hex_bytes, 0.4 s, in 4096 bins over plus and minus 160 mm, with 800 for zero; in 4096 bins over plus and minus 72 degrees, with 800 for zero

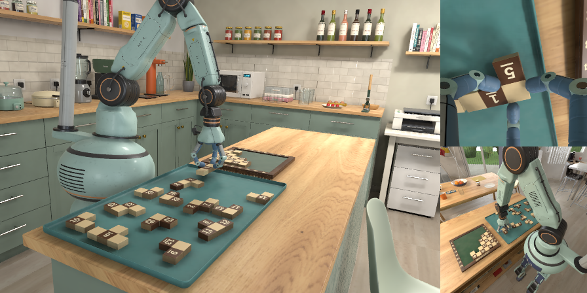R -19 356 1145, 1 100 -1, 96 -1 26, 36, tips 0 -27 133, 22 13 133, -22 12 133. Base. Camera 1245, 1 24 97, 100 -5 0

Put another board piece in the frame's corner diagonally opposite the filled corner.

9A2BF17297FC80C800DA8800800800800800800800800800800800800
